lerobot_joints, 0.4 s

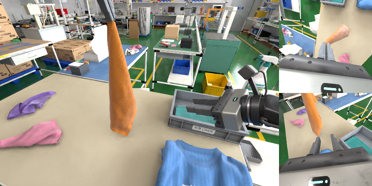R joints 100 52 -106 120 -98 17 4, 459 -27 286, 40 80 -45, 91 -40 9, 34. L joints 127 46 -85 87 -85 101 -48, 496 253 511, 48 0 -88, -88 -1 -48, 3. Torso joints 450. Base. Head 20 35. Camera 123 30 540, 77 27 -58, 34 -94 0
{"right_j1.pos": 99.5, "right_j2.pos": 52.2, "right_j3.pos": -106.0, "right_j4.pos": 119.6, "right_j5.pos": -97.6, "right_j6.pos": 16.9, "right_j7.pos": 3.8, "right_grip.pos": 31, "left_j1.pos": 126.7, "left_j2.pos": 46.4, "left_j3.pos": -85.1, "left_j4.pos": 87.1, "left_j5.pos": -85.0, "left_j6.pos": 100.9, "left_j7.pos": -48.1, "left_grip.pos": 3, "t1.pos": 450.0, "forward.pos": 0.0, "left.pos": 0.0, "turn_left.pos": 0.0, "pan.pos": 19.6, "tilt.pos": 35.2}

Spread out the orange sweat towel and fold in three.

{"right_j1.pos": 99.5, "right_j2.pos": 52.2, "right_j3.pos": -106.0, "right_j4.pos": 119.6, "right_j5.pos": -97.6, "right_j6.pos": 16.9, "right_j7.pos": 3.8, "right_grip.pos": 31, "left_j1.pos": 126.7, "left_j2.pos": 46.4, "left_j3.pos": -85.1, "left_j4.pos": 87.1, "left_j5.pos": -85.0, "left_j6.pos": 100.9, "left_j7.pos": -48.2, "left_grip.pos": 0, "t1.pos": 450.0, "forward.pos": 0.1, "left.pos": 0.0, "turn_left.pos": 0.0, "pan.pos": 20.1, "tilt.pos": 34.5}
